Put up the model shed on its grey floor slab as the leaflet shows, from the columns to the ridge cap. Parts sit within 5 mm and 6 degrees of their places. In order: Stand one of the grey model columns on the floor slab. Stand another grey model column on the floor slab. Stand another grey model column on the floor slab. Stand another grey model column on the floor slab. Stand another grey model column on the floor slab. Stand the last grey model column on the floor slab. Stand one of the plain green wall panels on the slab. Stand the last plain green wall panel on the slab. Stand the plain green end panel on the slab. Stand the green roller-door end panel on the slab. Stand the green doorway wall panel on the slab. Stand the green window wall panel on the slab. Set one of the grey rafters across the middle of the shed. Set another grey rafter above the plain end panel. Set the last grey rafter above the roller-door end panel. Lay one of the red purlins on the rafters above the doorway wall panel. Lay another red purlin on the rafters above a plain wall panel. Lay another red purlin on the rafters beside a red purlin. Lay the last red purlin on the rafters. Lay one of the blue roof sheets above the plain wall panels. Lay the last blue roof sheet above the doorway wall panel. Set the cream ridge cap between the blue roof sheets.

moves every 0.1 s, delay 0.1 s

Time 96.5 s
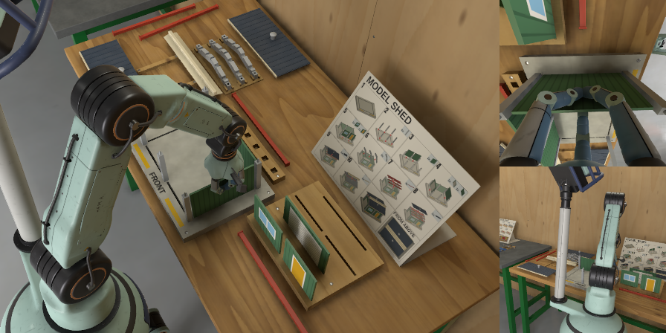C554 R482780436495600503400495502002t500493645i506503646m490506647e444654390

Rt500495499i504503499m496502499
Rt500490501i510507501m492504499
Rt500490501i510507501m493504499
Rm496502500
Rt500497501
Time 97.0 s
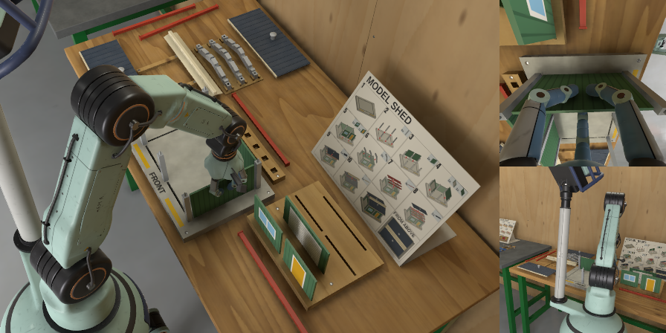C554 R482780436495600503400495502021t500482646i515508646m482510646e444654390

hold
R500498500t500496501i504502500m497502500
R500490500t500496500
R500480500
R501474500i501501500
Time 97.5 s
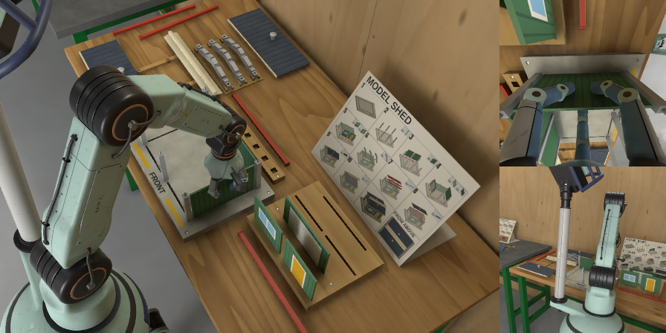C554 R482778436495600503400495502032t500476647i521511646m479512647e444654389

R503474498
R511481493500504500500
R518489489500509500500
R520494488499514500500
R518497489499516500500
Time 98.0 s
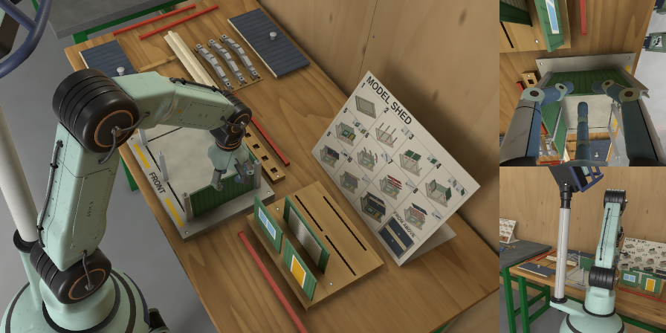C554 R486767433496600504400495508034t500475646i522512647m478513647e440651384

R516499490499517500500
R516499490499517499500
R517499490499517499500
R517499490499517500500
R516499490499517500500
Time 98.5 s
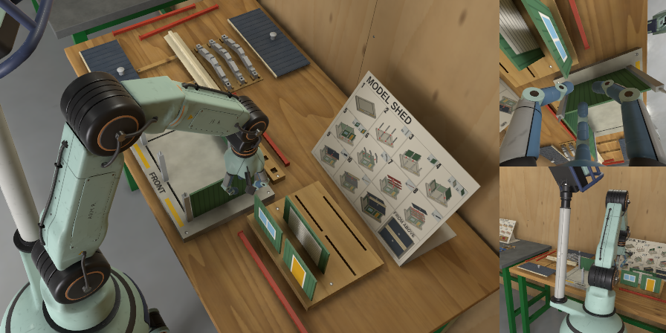C554 R495766428497600504408496539034t500475646i522512647m478513647e443651383

R516500489499517499500
R517500489499517499500
R517499490500518499500
R516499490500517500500
R516499489500517500500
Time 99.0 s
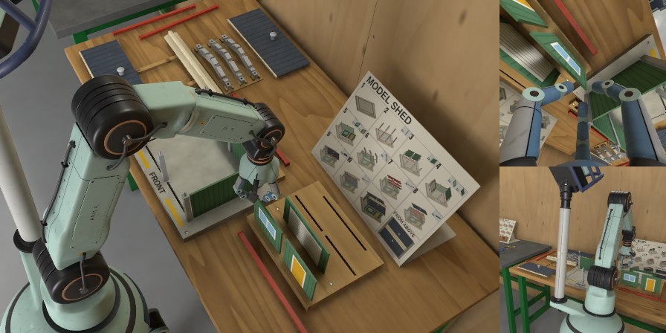C554 R504766422499600503425497566034t500475646i522512647m478513647e446653382

R517500489499517499500
R517500490499517499500
R516499490500517499500
R516499490500518499500
R517500489500518499500
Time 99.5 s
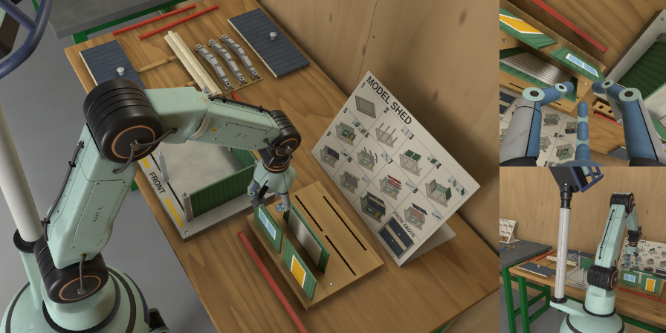C554 R513765417500600503450498587034t500475646i522512647m478513647e450654381

R517500490500517500500
R517500489500517500500
R516499490500517499500
R516500489500517499500
R517501489500516499500
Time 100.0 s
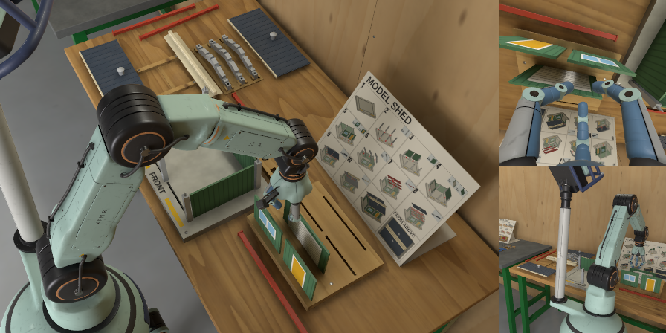C554 R523765411502600503481498598034t500475646i522512647m478513647e454656380

R519504488500513499500
R520506488500509500500
R513508491500505500500
R506508496
R501505499
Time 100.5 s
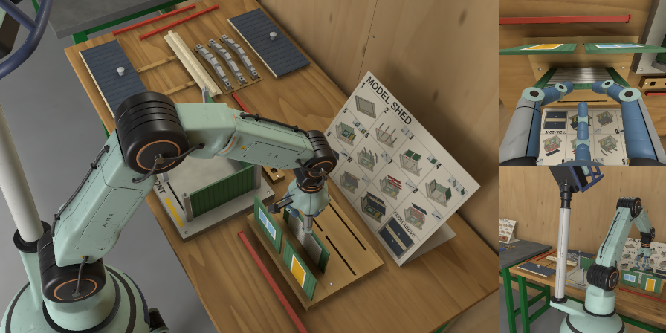C554 R532767405502600503502497600034t500475646i522512647m478513647e461659380

hold
hold
hold
hold
R500507499500499500500
R500514499
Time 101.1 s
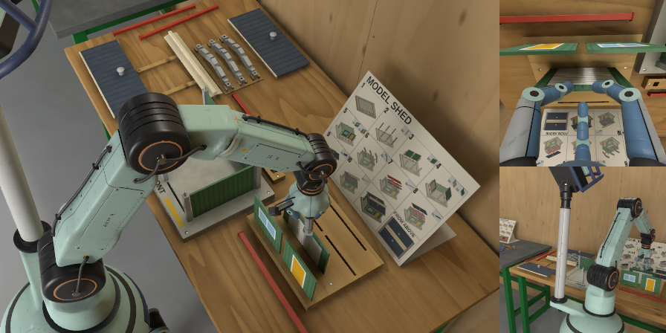C554 R532769405503600502502498600034t500475646i522512647m478513647e461660380

R501521499500499500500
R500523499
R500519500
R500512500
R500506500
